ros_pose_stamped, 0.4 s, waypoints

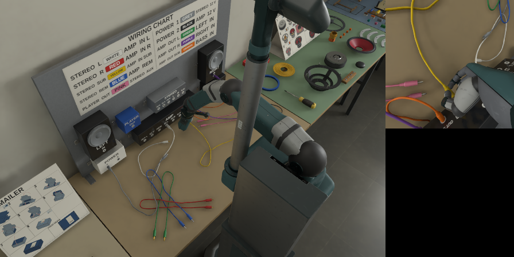R 158 659 44, 60 44 -67, -75 1 -67, 1, tips 18 34 106, 19 55 108, 7 45 62. Base. Camera -596 -162 1326, 44 46 -77, 72 -70 0
pose: {position: {x: 0.1576, y: 0.6591, z: 0.0439}, orientation: {x: -0.696, y: 0.591, z: -0.097, w: 0.396}}
gripper: {position: 0.0006}
thumb: {thumb_x: 0.0182, thumb_y: 0.0345, thumb_z: 0.1065}
index: {index_x: 0.0191, index_y: 0.0554, index_z: 0.1083}
middle: {middle_x: 0.0069, middle_y: 0.0448, middle_z: 0.0621}
base: {forward: 0.0000, left: 0.0000, turn_left: 0.000}

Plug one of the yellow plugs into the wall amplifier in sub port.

pose: {position: {x: 0.1581, y: 0.6482, z: 0.0397}, orientation: {x: -0.582, y: 0.719, z: -0.086, w: 0.369}}
thumb: {thumb_x: 0.0192, thumb_y: 0.0425, thumb_z: 0.1023}
index: {index_x: 0.0201, index_y: 0.0483, index_z: 0.1043}
middle: {middle_x: 0.0069, middle_y: 0.0448, middle_z: 0.0631}
base: {forward: 0.0008, left: 0.0000, turn_left: 0.000}
